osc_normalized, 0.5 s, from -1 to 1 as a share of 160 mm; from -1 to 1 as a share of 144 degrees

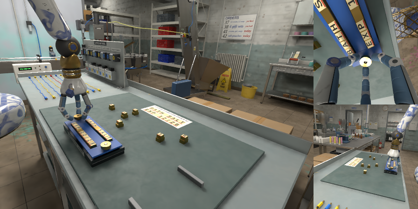R 381 -80 64, 0 0 -100, -61 79 0, 35, tips 0 -25 146, 22 12 146, -22 13 147. Base. Camera 223 -724 346, 61 71 -35, 76 -64 4

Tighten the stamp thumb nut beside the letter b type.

[-0.001, -0.002, -0.018, -0.001, 0.000, 0.293, 0.84, 0.000, 0.018, 0.003, -0.039, -0.021, 0.000, 0.026, -0.005, -0.003, 0.000, 0.000, 0.000]
